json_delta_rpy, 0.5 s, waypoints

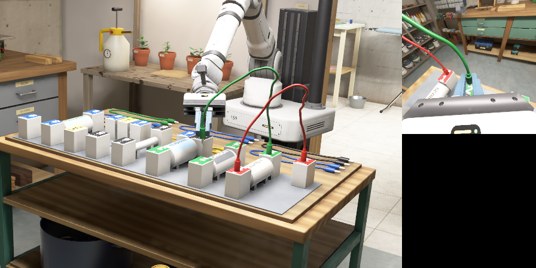R 776 323 1016, 67 56 -49, 61 -79 -6, 13. Base. Camera 1876 1263 1424, -73 -63 -28, -66 75 6

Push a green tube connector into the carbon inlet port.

{"arm": {"position": {"x": 20.2, "y": 10.2, "z": -25.7}, "rotation": {"roll": -0.6, "pitch": -4.4, "yaw": 6.6}, "grip": 0.00}, "base": {"forward": -0.2, "left": 0.0, "turn_left": 0.0}}
